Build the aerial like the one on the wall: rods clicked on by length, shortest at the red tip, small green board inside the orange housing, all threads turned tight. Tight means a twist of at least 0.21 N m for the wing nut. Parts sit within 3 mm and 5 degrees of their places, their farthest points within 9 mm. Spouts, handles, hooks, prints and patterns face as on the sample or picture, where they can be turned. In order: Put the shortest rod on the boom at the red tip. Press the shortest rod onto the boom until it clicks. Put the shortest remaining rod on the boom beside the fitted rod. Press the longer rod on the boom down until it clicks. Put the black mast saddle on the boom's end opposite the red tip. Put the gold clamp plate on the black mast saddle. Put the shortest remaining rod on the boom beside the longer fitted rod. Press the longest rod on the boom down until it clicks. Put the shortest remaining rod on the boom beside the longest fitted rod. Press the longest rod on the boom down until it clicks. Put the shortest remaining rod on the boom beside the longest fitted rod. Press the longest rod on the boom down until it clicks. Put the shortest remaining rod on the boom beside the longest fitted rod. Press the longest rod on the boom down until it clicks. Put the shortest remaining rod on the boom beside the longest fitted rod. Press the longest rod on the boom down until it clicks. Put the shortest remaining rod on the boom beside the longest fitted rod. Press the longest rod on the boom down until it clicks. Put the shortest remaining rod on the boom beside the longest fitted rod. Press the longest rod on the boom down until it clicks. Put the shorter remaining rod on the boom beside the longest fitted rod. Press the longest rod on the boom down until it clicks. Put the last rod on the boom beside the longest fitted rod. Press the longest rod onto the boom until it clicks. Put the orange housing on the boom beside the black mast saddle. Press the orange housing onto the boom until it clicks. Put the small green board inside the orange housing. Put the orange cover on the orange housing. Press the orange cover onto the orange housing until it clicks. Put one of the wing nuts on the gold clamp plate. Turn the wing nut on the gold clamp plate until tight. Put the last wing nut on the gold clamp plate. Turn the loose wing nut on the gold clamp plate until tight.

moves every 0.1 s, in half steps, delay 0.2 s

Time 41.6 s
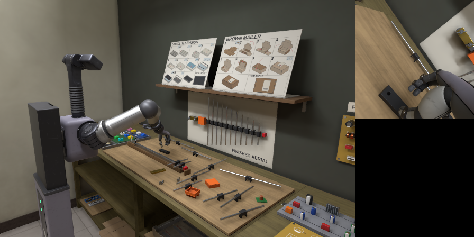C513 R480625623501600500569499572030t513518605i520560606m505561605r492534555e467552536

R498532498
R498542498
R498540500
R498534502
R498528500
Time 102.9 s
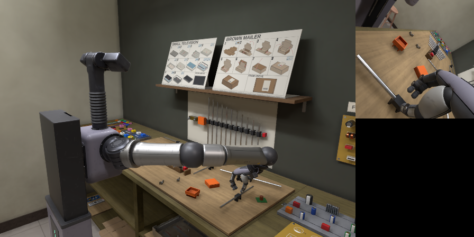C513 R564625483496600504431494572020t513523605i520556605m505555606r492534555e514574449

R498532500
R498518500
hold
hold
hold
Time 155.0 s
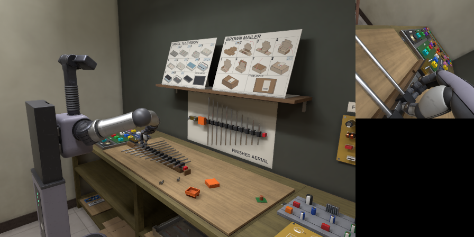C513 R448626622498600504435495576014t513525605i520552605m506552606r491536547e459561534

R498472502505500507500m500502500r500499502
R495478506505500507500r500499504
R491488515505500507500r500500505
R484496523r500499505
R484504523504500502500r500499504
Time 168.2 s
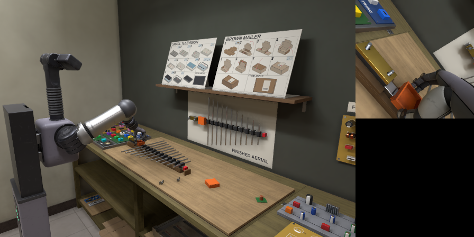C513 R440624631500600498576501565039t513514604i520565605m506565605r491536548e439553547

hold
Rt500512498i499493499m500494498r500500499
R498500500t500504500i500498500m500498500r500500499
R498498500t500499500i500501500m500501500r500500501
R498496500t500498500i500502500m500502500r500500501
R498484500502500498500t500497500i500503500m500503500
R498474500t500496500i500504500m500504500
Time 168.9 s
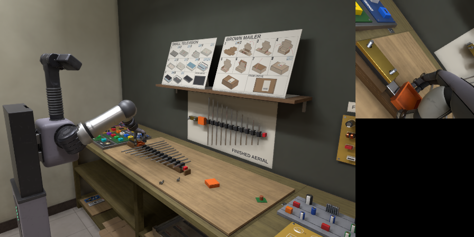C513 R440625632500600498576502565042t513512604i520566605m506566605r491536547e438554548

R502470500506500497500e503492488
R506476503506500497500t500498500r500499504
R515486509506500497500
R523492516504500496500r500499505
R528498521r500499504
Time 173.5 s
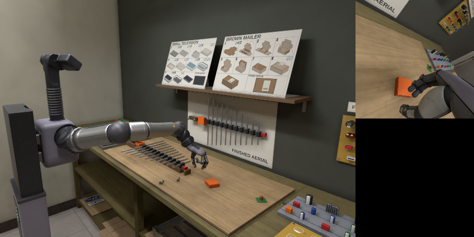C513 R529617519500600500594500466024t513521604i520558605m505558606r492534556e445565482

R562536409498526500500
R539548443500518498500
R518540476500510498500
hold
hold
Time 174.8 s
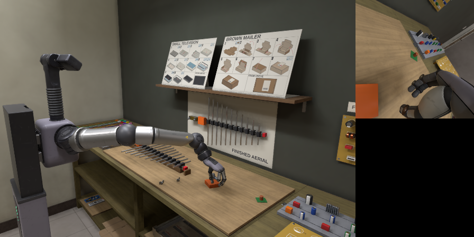C513 R544625498500600500585500447024t513521604i520558605m505558606r492534556e450570492

hold
B504493500
B511482500
B520469500
B526458500
B530451500
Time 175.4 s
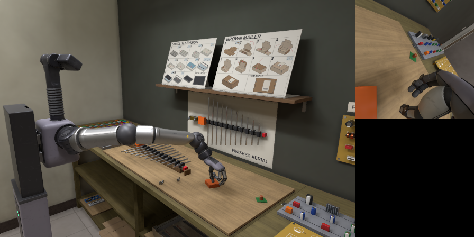C513 R546624497501600500585499447024t513521604i520558605m505558606r492534556e454570490

R502500500 B532448501
B532449501
B529454500
B523462500
B516473500
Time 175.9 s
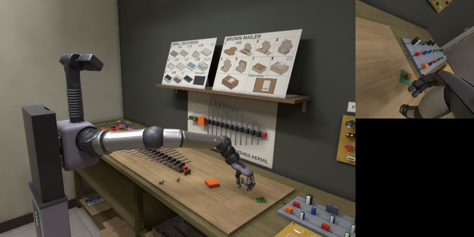C513 R575626488500600500585500447024t513521604i520558605m505558606r492534556e481570481

B508485500
hold
hold
hold
hold
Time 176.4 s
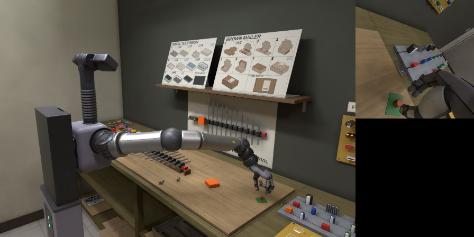C513 R589626483500600500585500447024t513521604i520558605m505558606r492534556e495569476

hold
hold
hold
hold
hold
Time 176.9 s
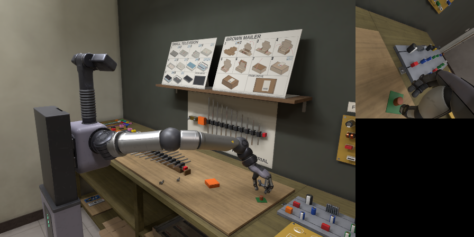C513 R588626483500600500585500447024t513521604i520558605m505558606r492534556e495570477

R498502500
R500516500
R502534500
R502542500
R500538500
R498522500
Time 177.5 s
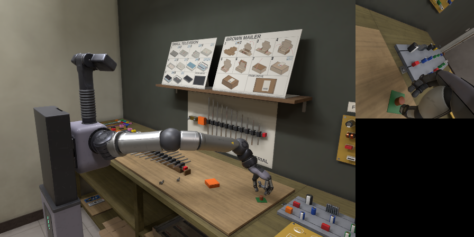C513 R588628483500600500585500447024t513521604i520558605m505558606r492534556e495571477

R498508500
hold
hold
hold
Rt500505500i500496500m500494499
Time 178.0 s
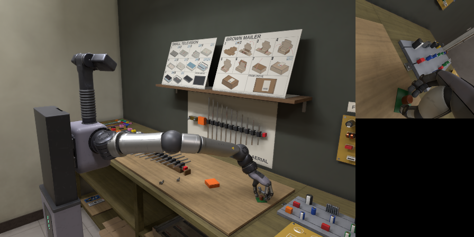C513 R589633483500600500585500447024t513521604i520558605m505558606r492534556e496573478

hold
Rt500505500i500496500m500494500
Rt500504500i500496500m500495500
Rt500504500i500496500m500495500
Rt500504500i500496500m500495500
Rt500499500i500496500m500500499
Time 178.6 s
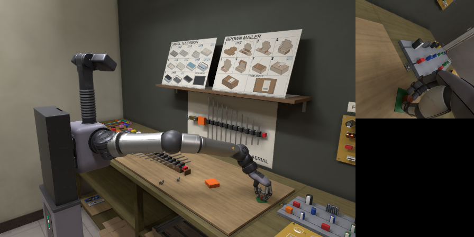C513 R589633483500600500585500447012t513527605i520552605m505550605r492534556e496573478

Rm500500499
Rt500506498i500499499m500496498r500500499
Rt501512497i499498499m500494499r500500497
R496478504500498500500t501510497i499499499m500496499
R491444507500492500500t500509497i499497499m500496498
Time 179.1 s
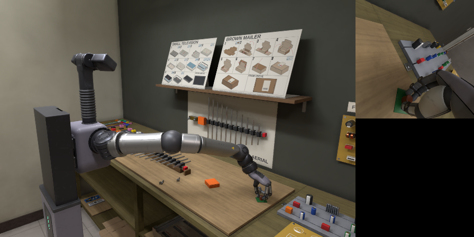C513 R589633483500600500585500447009t513527605i520550605m505548605r492534555e496573478

R476410522500482500500t500508498m499495498r500500498
R450394546500468500500r500500498
R423404573500458500500r500500498e455470416
R403428594500452500500t500509498r500500498
R392454609500452500500t500510497i500495499r500500498
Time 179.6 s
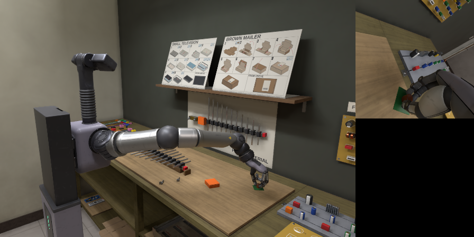C513 R584619488500600500591500458008t513529604i520550605m505548606r492534552e493567473

R385476614500452500500t500511496m500494497r500500498
R381490618500450500500i499494498r500501498
R381496616500450500500r500501498
R381498616500450502500t499510497
R383500616500450502500
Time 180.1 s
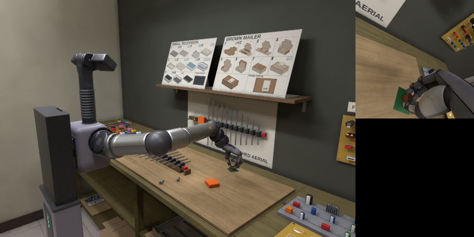C513 R561611511501600500600499493007t514529604i520550605m505547605r492535549e485567458

R383500618500450502500i499495498r500501499e503490508
R381500618500450502500
R381500618502452502500
R381500616502452502500
R383502616500452502500
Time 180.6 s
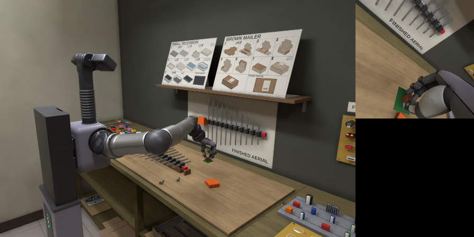C513 R536611535501600499596499529007t513529604i520550605m505547605r492536547e484566458

R383502616500450502500
R383502618500450502500e515450574
R381500618502450502500e514454584
R381500618502450502500e512456593
R381500618502450502500e509458601
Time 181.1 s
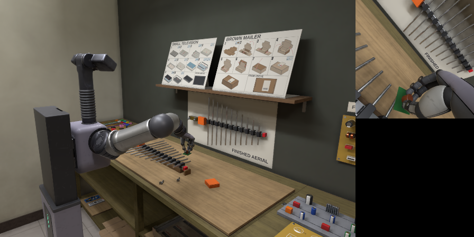C513 R511611560501600499579500562007t513529604i520550605m505547605r492536547e487555470

R381502618500450500500e504464609
R383502618500452500500e500470614
R383502618500452502500e493478618
R383500618502452502500e487486619
R381500618502450502500e483494619
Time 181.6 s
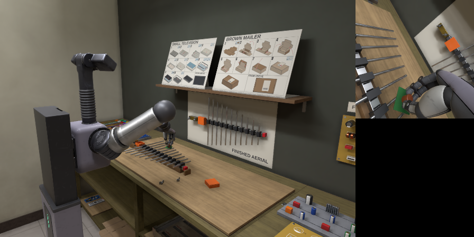C513 R486611585501600499552500586007t513529604i520550605m505547605r492536547e488546492

R381498618502450500500e477504620
R381500616500450502500e473512620
R381500616502450502500e467524619
R383502616502452502500e463534617
R385510614502452500500e459548617
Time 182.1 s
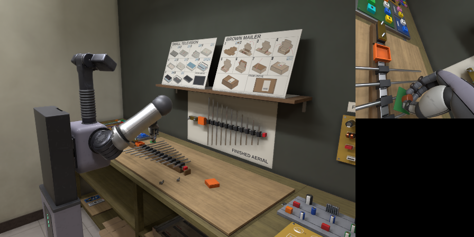C513 R461611610501600499517501599007t513529604i520550605m505547605r492536547e484544518

R403524596502458500500
R432544566502468500500
R465546535502480500500
R487530513
Rt499507498i499497499m500495498
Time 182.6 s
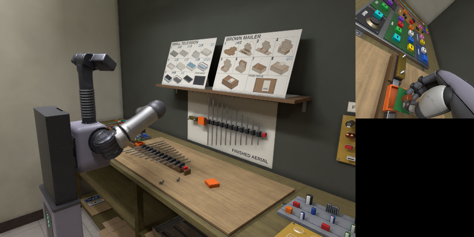C513 R441616630500600500486500599007t513529604i520550605m505547605r492536547e476553541

R498502500
hold
Ri500497499
hold
hold
R500498498
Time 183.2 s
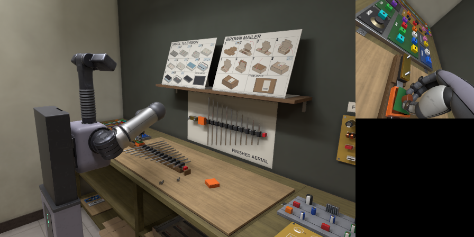C513 R440619631500600500484500599007t513528605i520550605m505547605r492536547e476556543

hold
R500500498t498508497m500495497
hold
Rt499509497i499496499
Rm500494497
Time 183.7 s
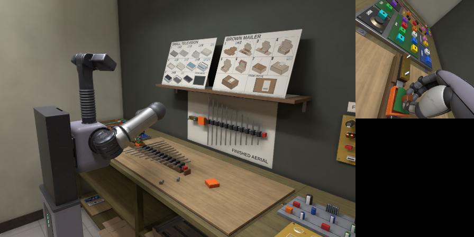C513 R440619631500600500484500599007t513528605i520550605m505547605r492536547e476556543

R498498500500498502500
R500502500499492506500
R500506500499488508500t500510497
R502514500499488508500
R500518500
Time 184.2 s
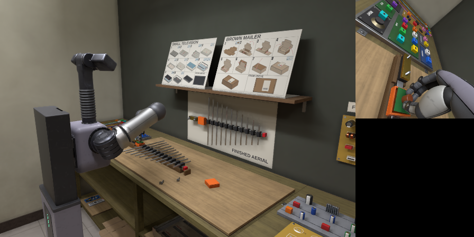C513 R440619631499600500482500598007t512528604i520550605m505548605r492536547e476557543

R498518500
R498516500m500493497
R498510500t500511497
hold
hold
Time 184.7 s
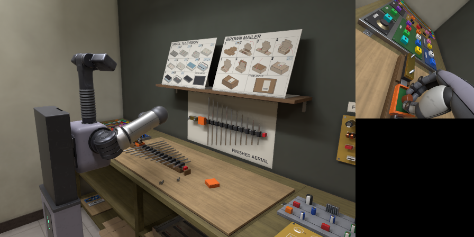C513 R440623631496600500477499597007t512529604i520550605m505548605r492536547e478561543

Rt500508498m499495498
R498500500t500503499i500499499m500498499
R498498500t500499500i500501500m500501500
R498490500t500498500i500502500m500502500
R500460498t500497500i500503500m500504500e503490492
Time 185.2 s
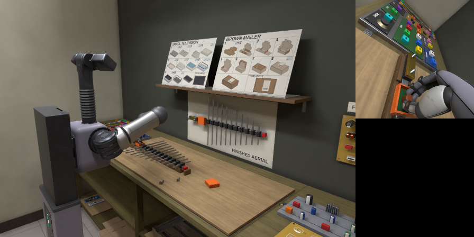C513 R440623631496600500477499597008t513528605i520550605m505548605r492536547e478561543

R507432491t500496500i500504500m500505500e506478480
R536434457t500489500i500512500m500513500r500499504e531476449
R568458420500498498500t500482500i500519500m500520500r500498505e554480413
R594484390t500480500i500521500m500522500r500498506e571492382
R603496379i500514500r500499505e570506368
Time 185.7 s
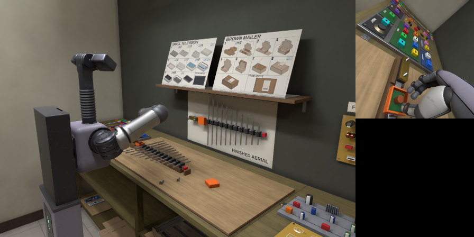C513 R442615629496600500477499597021t513522605i520557605m506555605r492536548e480558540

R606500377498498498500e561516361
R604500377e549524360
R604498377498496498500e537532357
R606498377
R605500379
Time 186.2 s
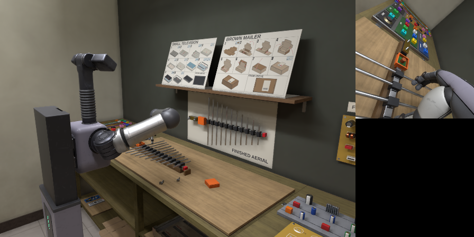C513 R464613605497600500476499597062t513502605i520577605m506577605r492534555e494559512

R605500379500498500500
R603500379
R603500379498496498500e480544384
R603500379e475544399
R605500379
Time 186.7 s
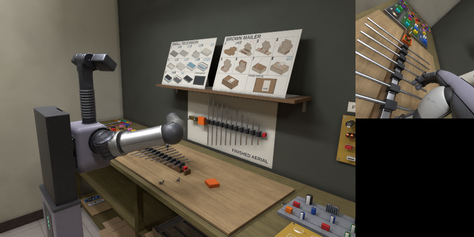C513 R487613578497600501474499597062t513502605i520577605m506577605r492534555e496567482

R605500379498498498500
R605498379
R603498381500496498500
R603498381
R603500381
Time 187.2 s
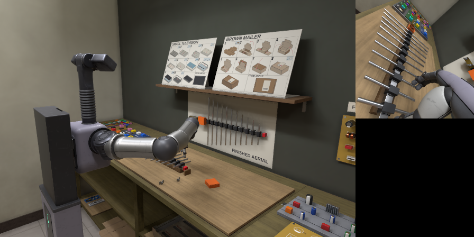C513 R510613551498600500472500596062t513502605i520577605m506577605r492534555e490575463

R603504381498498498500
R599522385
R590540396498498498500
R565560426
R538566457
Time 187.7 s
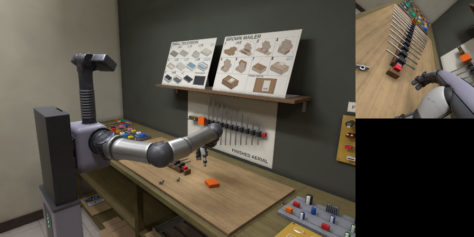C513 R533614525499600501471499596062t513502605i520577605m506577605r492534555e486578457

R516548483
R504524496
hold
R498500502
hold
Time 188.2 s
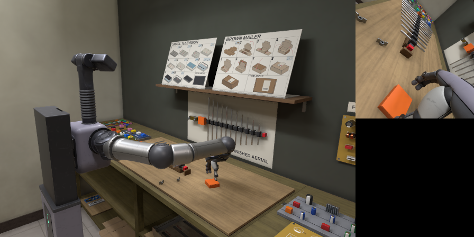C513 R542625515499600500470500595062t513502605i520577605m506577605r492534555e487579458

hold
hold
R498498502
R498498504
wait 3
R498518500500498500500
R498538500
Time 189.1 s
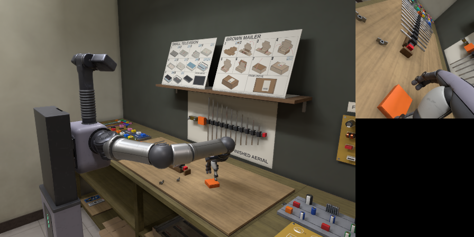C513 R542625515500600500470500595062t513502605i520577605m506577605r492534555e487579458

R498548500
R498542500
R498524502
R498510502
hold
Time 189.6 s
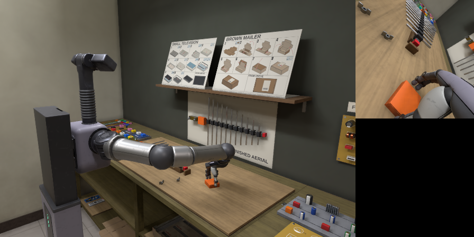C513 R542633515499600500469500595062t513502605i520577605m506577605r492534555e488580459

R498500500
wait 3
Rt500504500i500495500m500495500
hold
Ri500495500m500495500
Rt500503500i500495500m500495500
